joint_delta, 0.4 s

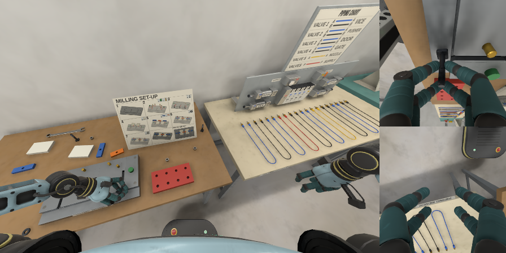R joints 109 120 -119 129 75 -86 -78, 268 -450 162, 0 0 -100, 0 100 0, 40, tips 19 -28 131, 19 28 131, -19 28 131, -19 -28 131. L joints 27 100 -77 129 -89 29 33, 268 293 66, 11 -42 -90, 97 26 0, 5, tips 19 9 131, 19 -11 130, -19 -7 128, -19 6 128. Torso joints 822. Base. Head 0 50. Camera 128 0 668, 65 0 -76, 0 -100 0

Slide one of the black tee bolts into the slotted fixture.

R500500500500500500500501t500500500i500500500m500500500r500500500 L503477508477521529442495t500494498i500512495m500506497r500495497
